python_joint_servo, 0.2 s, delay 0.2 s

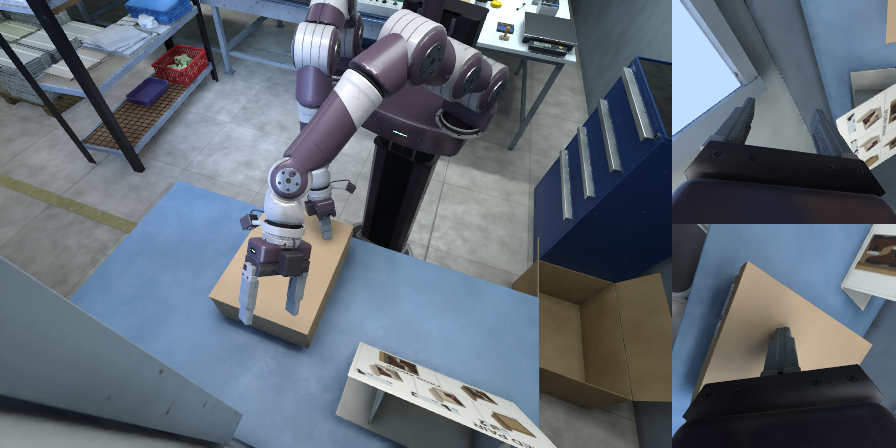R joints -23 38 59 84 147 28 -90, 384 7 932, 26 39 -88, 50 73 47, 0. L joints -14 61 -13 77 123 -29 -50, 712 125 1190, 64 26 -73, -75 40 -52, 78. Torso joints 905. Base. Camera 832 322 1727, -50 -32 -80, -58 82 4
right.servo_j([-0.394, 0.659, 1.026, 1.459, 2.565, 0.490, -1.568])
right.gripper.move(0.000)
left.servo_j([-0.236, 1.070, -0.224, 1.348, 2.145, -0.499, -0.873])
left.gripper.move(0.078)
torso.move(0.905)
base.move(0.000, 0.000, 0.000)

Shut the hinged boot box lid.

right.servo_j([-0.394, 0.683, 1.029, 1.435, 2.568, 0.493, -1.572])
left.servo_j([-0.236, 1.074, -0.225, 1.343, 2.149, -0.500, -0.878])
